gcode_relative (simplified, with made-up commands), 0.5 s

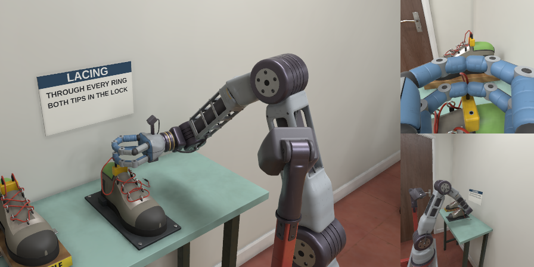R 753 355 184, 3 100 -1, 100 -3 0, 0, tips 18 -6 130, 18 5 131, -18 6 131, -18 -6 131. Base. Camera -189 696 697, 76 -51 -41, -55 -84 2

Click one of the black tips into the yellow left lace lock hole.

G91 G1 X0.1 Y0.0 Z4.1
M100 (thumb) 0.0 -4.8 0.5
M100 (index) 0.0 6.3 0.8
M100 (middle) 0.0 5.8 1.1
M100 (ring) 0.0 -5.4 0.6
